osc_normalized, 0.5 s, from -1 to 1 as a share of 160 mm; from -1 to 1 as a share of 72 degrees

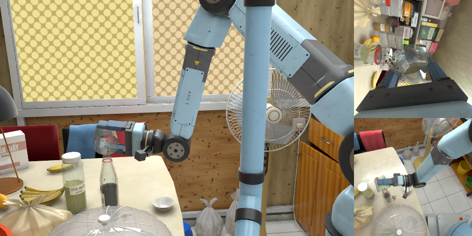R 368 692 263, -18 98 11, -30 -16 94, 70. Camera -522 213 593, 93 26 -27, 27 -96 -2

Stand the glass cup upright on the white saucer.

[-0.012, -0.010, 0.006, 0.029, -0.041, 0.000, -0.28]
